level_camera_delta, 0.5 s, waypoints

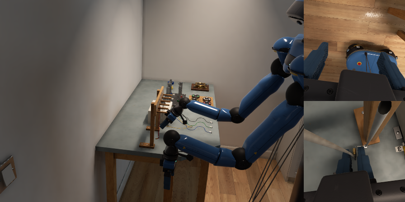R 96 830 1629, -57 81 15, 25 0 97, 15. L 106 831 1073, 0 100 0, 25 0 97, 94. Base. Camera 888, 1 37 93, 100 -3 0

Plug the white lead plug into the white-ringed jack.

R500500500500500500485 L500500500 B500500500
